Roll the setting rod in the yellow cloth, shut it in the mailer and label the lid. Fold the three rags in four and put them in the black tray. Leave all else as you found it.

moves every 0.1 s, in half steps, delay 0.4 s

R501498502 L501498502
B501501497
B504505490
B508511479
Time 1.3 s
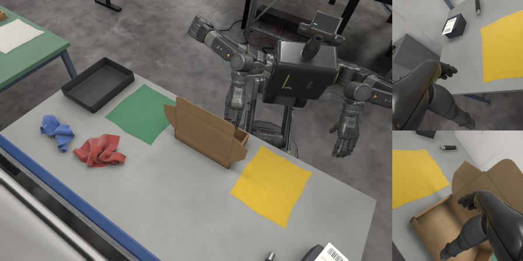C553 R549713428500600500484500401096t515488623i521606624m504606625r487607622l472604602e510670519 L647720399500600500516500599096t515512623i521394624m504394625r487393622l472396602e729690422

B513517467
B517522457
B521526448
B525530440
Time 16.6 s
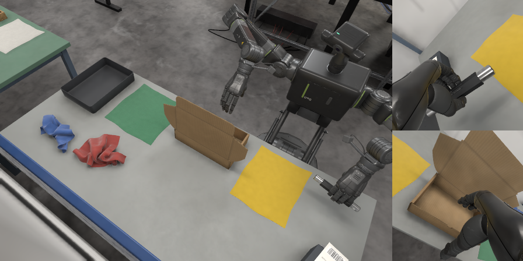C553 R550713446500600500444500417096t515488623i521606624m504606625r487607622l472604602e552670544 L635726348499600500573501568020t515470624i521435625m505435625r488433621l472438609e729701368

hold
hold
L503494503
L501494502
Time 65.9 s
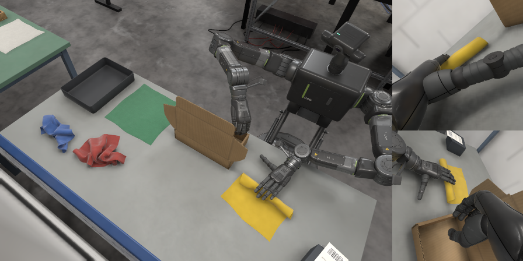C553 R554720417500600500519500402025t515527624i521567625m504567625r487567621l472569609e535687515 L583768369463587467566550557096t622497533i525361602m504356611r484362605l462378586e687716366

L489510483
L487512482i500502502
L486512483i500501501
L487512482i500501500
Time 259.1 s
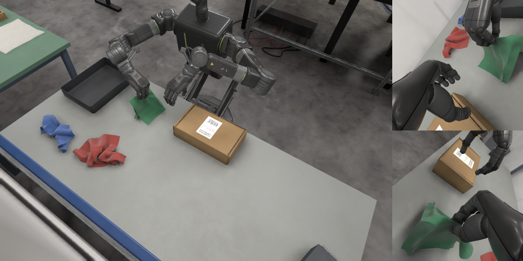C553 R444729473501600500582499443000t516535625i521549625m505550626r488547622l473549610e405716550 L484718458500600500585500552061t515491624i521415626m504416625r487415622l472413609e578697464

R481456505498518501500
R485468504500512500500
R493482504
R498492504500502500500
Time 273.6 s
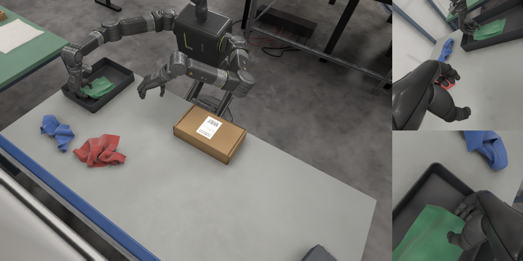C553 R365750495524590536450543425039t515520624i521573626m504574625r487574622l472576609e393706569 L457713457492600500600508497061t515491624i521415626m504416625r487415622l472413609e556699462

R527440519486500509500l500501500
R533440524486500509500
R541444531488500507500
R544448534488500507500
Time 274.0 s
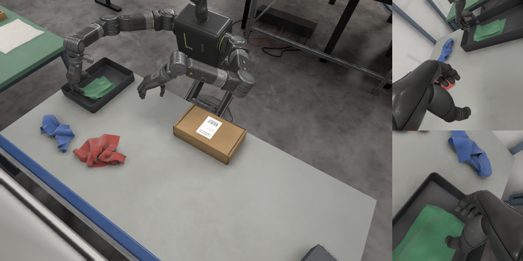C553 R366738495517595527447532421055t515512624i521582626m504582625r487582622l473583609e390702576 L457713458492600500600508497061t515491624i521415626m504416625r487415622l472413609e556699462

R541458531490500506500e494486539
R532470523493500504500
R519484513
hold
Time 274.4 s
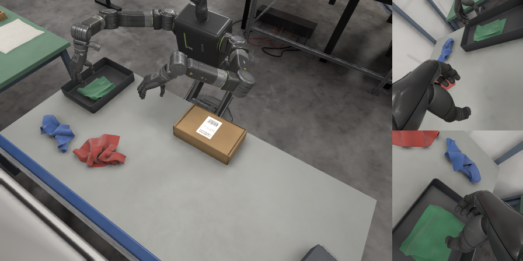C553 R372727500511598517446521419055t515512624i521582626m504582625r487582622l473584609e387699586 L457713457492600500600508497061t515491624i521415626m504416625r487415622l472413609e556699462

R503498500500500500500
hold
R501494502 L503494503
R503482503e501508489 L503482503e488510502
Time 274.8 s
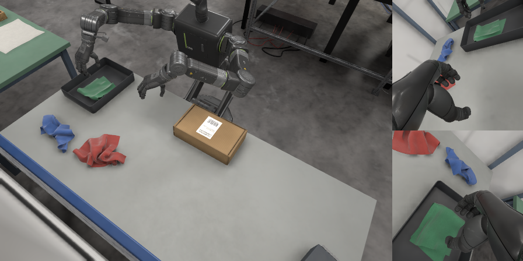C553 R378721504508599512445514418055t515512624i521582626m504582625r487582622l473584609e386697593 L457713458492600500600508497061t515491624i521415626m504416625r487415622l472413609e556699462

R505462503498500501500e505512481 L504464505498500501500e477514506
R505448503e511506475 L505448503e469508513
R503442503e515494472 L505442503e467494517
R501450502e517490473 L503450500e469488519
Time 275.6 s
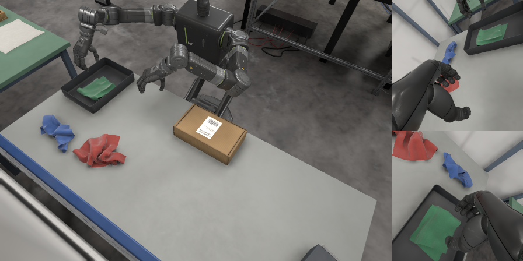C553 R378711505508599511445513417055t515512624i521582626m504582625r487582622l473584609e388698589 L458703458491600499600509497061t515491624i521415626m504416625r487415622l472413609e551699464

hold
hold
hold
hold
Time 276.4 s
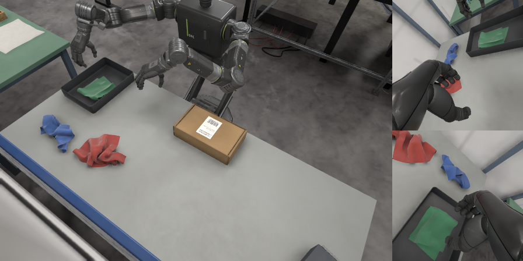C553 R378706504508599512445515418055t515512624i521582626m504582625r487582622l473584609e392698583 L457698457492600500600508497061t515491624i521415626m504416625r487415622l472413609e545699468

L496504493 B549499500
B551499499
B550500499
B545500500
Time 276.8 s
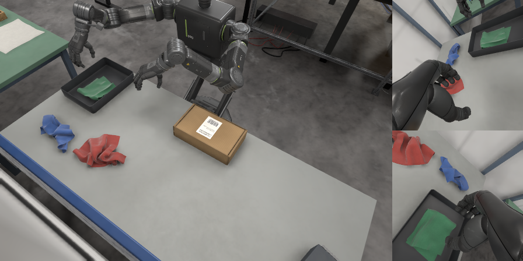C553 R375705500507599512445514418055t515512624i521582626m504582625r487582622l473584609e388698578 L455697453491600500600509497061t515491624i521415626m504416625r487415622l472413609e541699462

B537500500
B524499500
B512500500
hold
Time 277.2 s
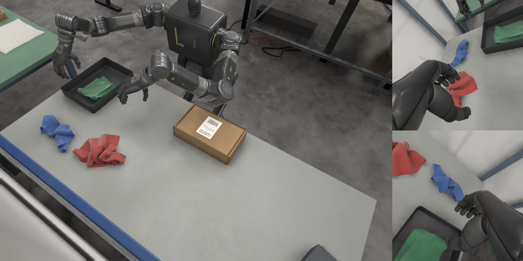C553 R362706481508599513445515418055t515512624i521582626m504582625r487582622l473584609e377698561 L441699435492600500600508497061t515491624i521415626m504416625r487415622l472413609e530699445

hold
hold
hold
hold
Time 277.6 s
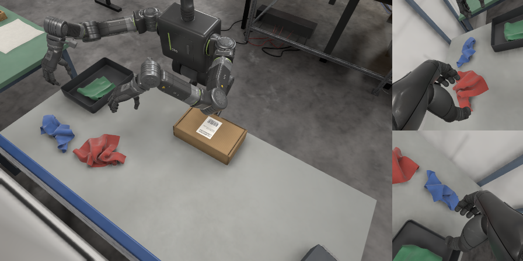C553 R356706472508599513445515418055t515512624i521582626m504582625r487582622l473584609e370698552 L435698425492600500600508497061t515491624i521415626m504416625r487415622l472413609e524699436

hold
hold
hold
hold
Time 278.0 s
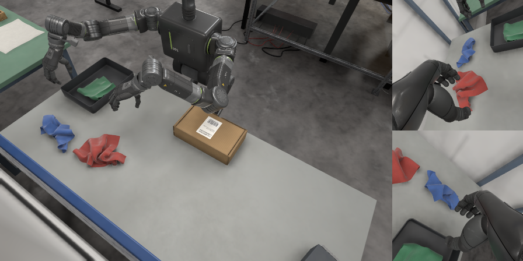C553 R357705473508599512445514418055t515512624i521582626m504582625r487582622l473584609e370698552 L436698426491600500600509497061t515491624i521415626m504416625r487415622l472413609e524699436

hold
R509502495498498501500 L500506494500494500500t500495500i500504500m500505500r500505500l501505500
R516506491498496501500 L499516490500486500500
R524512485497494503500 L497526484502476499500i500504500
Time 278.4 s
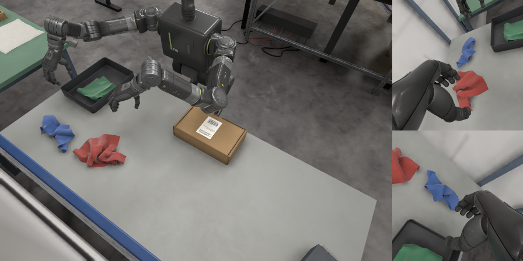C553 R357706473508599512445514418055t515512624i521582626m504582625r487582622l473584609e370698552 L436698426491600500600509497061t515491624i521415626m504416625r487415622l472413609e524699436

R529516481496494501500 L498534478502470499500t500497500i500501500m499500500
R532520479496492501500 L496538477502468499500t500492499i500504499m500501500
R533518480496492501500 L495538475500468497500t500499500i500501500
R534518479494492502500 L495538475500468497500t500495500i500504500m500503500
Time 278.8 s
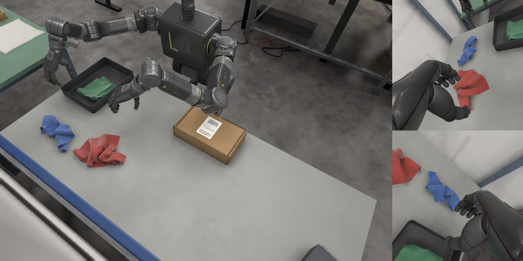C553 R358706472507599512446514417055t515512624i521582626m504582625r487582622l473584609e370698552 L435700425492600500600508501055t515488624i521418626m504419625r487419622l473418609e524700436

R533518480494492502500 L495536475500468500500t500504500i500499500m500500501
R533518480497492503500 L496536477500468500500t500503500m500499500
R533520477497492503500 L496538477500468497500m500499500
R532518479494492502500 L495538475500468497500
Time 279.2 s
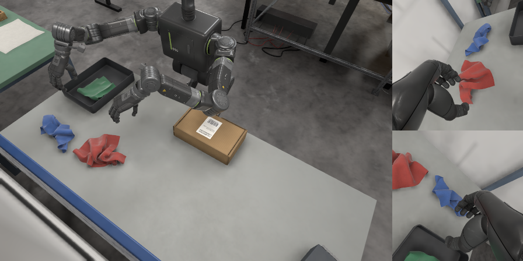C553 R364711467506599509450511414055t515512624i521582626m504582625r487582622l473584609e371702550 L434708420494600499597507524047t515482624i521421625m504420625r487420622l473419609e525703436

R532520479494492502500 L495538475502468499500
R533518480496492501500 L494536477500468500500
R533518480496492501500 L495538478500466497500
R531518481494492502500 L495536475500466497500
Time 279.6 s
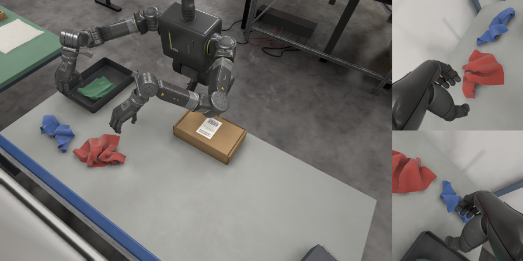C553 R370715463503600506455507411055t515512624i521582626m504582625r487582622l473584609e372705549 L433716415495600499589505545050t515485624i521421625m504421625r487420622l473419609e525706436

R532520479495492504500 L495538475500468497500
R532518479497492503500 L495538475500468500500
R532518479496492501500 L495536478500468500500
R526514484496494501500 L497530481500474497500
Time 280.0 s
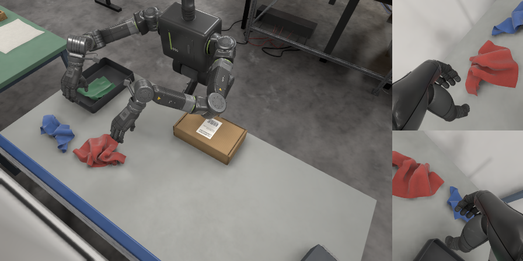C553 R376719458502600503460504408055t515512624i521582626m504582625r487582622l473584609e374709547 L432724409497600498576504565050t515486624i521420625m504421625r487420622l473419609e523709437

R519510489496496501500 L498520488499482498500
R512504495 L500508494500490500500
R506500500
hold
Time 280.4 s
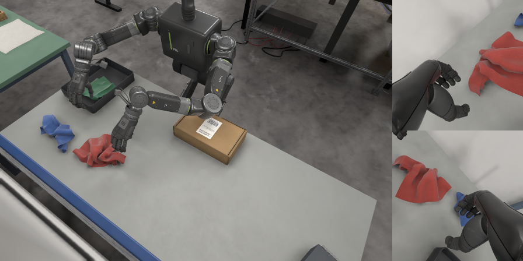C553 R382724453500600500466500406055t515512624i521582626m504582625r487582622l473584609e375712544 L430732404498600499558502581050t515486624i521420625m504421625r487420622l473419609e519712439

hold
hold
hold
hold
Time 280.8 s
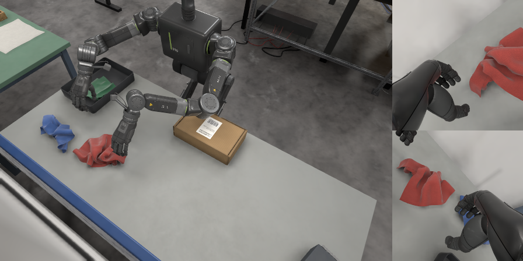C553 R385725452500600498467498405055t515512624i521582626m504582625r487582622l473584609e376713544 L430735402499600499551501586050t515486624i521420625m504421625r487420622l473419609e517712440

R500498503
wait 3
L501498502500494500500t500495500i500505500m500505500r500505500l500504500
L498500501500486500500
L497500503500478500500t500495500m500505500r500505500l500504500e483492504
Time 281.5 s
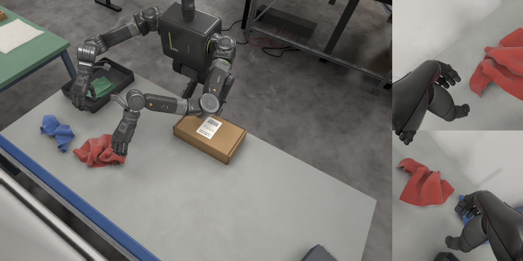C553 R384726452500600498467498405055t515512624i521582626m504582625r487582622l473584609e376713544 L430735402499600499551502586050t515486624i521420625m504421625r487420622l473419609e517712440

L495502504500472500500t500496500i500504500m500504500r500504500l500504500
L497504503498470501500t500498500i500501500m500501500
R503496500 L497508505500470500500t500490498i500505499m500502499
L498512501499468498500t500501500i500499500m499500500
L497512503499468498500t500494499i500504500m500502500
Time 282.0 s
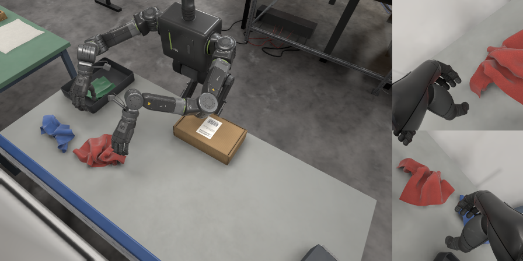C553 R385726452500600498467498405055t515512624i521582626m504582625r487582622l473584609e376713544 L429736402499600499544501590042t515481624i521425625m504425625r487425622l473422609e515712440

L497514500500468500500t500503501i500500501m500500501
R501498502 L497516500500468500500t500497500i500501500
L497518500500470500500t500503501i500499500
L499520498500470500500
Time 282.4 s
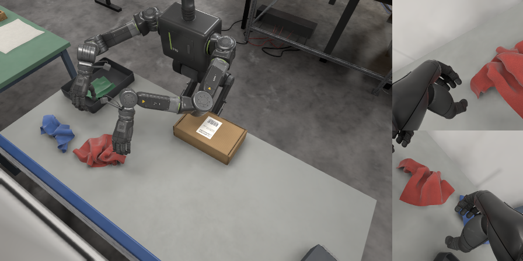C553 R385725452500600498467498405055t515512624i521582626m504582625r487582622l473584609e376713544 L428737403499600499525501597033t515476623i521428625m504428625r487427622l473425609e509711442

L499522498500470500500
L499524498500468500500
L499524498500468500500
L500526497500470500500
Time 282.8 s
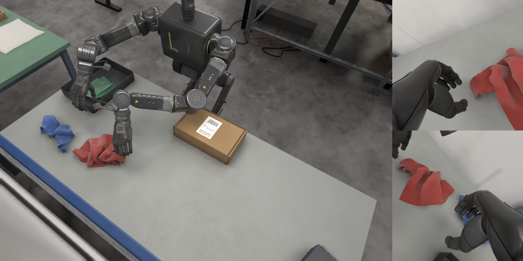C553 R384725452500600498467498405055t515512624i521582626m504582625r487582622l473584609e376713544 L427741402500600498500502600033t515476624i521429625m504428626r487427622l473425609e503712446

L499534496497482500500
L500542494498492501500
L502542496500498500500
L502530496
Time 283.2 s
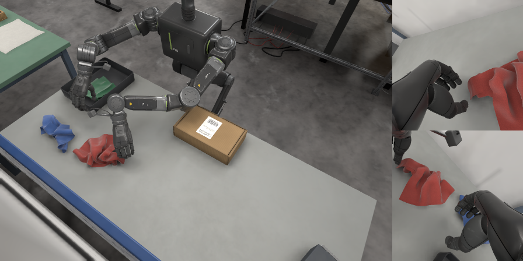C553 R384725452500600498467498405055t515512624i521582626m504582625r487582622l473584609e376713544 L426747402500600499477501597035t515478624i521428625m504428626r487427622l473425609e496712450

L502516499
hold
hold
hold
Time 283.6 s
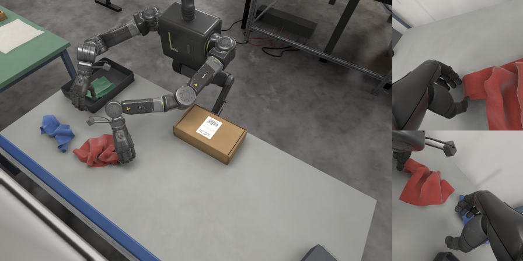C553 R384725452500600498467498405055t515512624i521582626m504582625r487582622l473584609e376713544 L426755400501600498468502595035t515478624i521428625m504428626r487427622l473425609e492714453

hold
L503500500
L504500499t499501500
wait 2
L504500502
hold
Lt500495500i500504500m500506500r500506500l500504500
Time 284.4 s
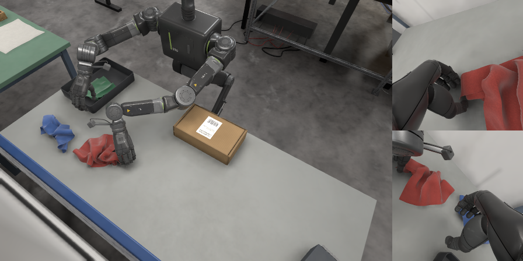C553 R384725452500600498467498405055t515512624i521582626m504582625r487582622l473584609e376713544 L426757400501600498469502595036t515478624i521428625m504428626r487427622l473425609e492715453

hold
Li500504500m500506500r500506500l500504500
Lt500495500i500504500m500506500r500506500l500505500
Lt500495500i500504500m500506500r500506500
Li500504500m500506500r500506500l500505500
Lt500494500i500504500m500506500r500506500l500505500
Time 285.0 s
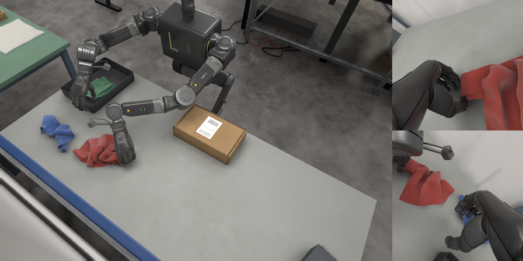C553 R384725452500600498467498405055t515512624i521582626m504582625r487582622l473584609e376713544 L426757400501600499469502595029t515476624i521432625m504433626r487433622l473429609e492715453

Lt500494500i500504500m500506500r500506500l500505500
Li500504500m500506499r500506500l500506500
Lt500493499i500505500m500506499r500506500l500505500
Lt500493499i500505500m500506499r500506499l500506500
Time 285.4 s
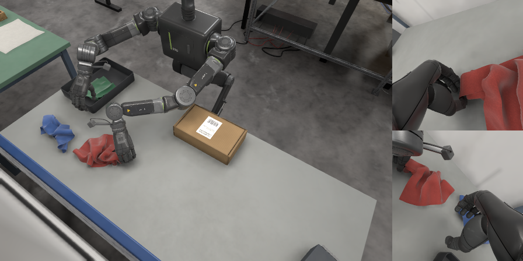C553 R384725452500600498467498405055t515512624i521582626m504582625r487582622l473584609e376713544 L426757400501600499469502595020t515472625i521436625m504440626r487439622l473434609e492715453

Li500505500m500505500r500506499l500506500
Lt500495500i500505500m500504500r500505500l500506500
Lt500496500i500505500m500504500l500506500
Lt500495500i500505500l500506500
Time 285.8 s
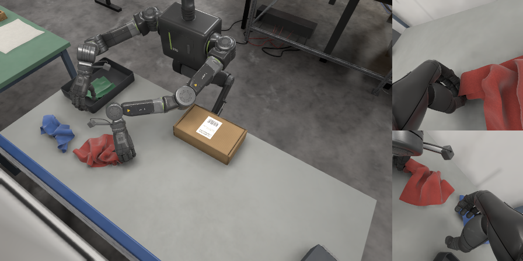C553 R384725452500600498467498405055t515512624i521582626m504582625r487582622l473584609e376713544 L426757400501600499469502595008t515466625i521441625m504447625r487447622l472441609e492715453

Lt500494500i500506499
Lt500493500i500507499
Lt500490497m501504499
Lt502478491i499513495m501507497
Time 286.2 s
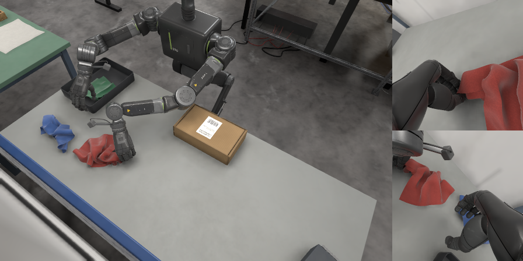C553 R384725452500600498467498405055t515512624i521582626m504582625r487582622l473584609e376713544 L426757400501600498469502595000t515462625i521446626m504451626r487452622l472448610e492715453

L503502500t503466483i498519491m501511494
Lt504463481i497519491m501511494
hold
L503500500t505467483
